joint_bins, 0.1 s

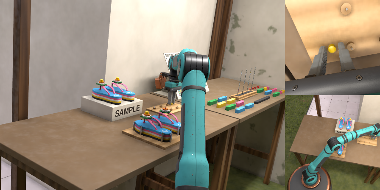R joints 32 33 69 0 78 -52, 828 -487 23, 0 0 -100, -33 95 0, 24. Camera -636 732 526, 80 -55 -25, -54 -83 11

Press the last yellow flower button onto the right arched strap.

128 128 128 128 128 128 55
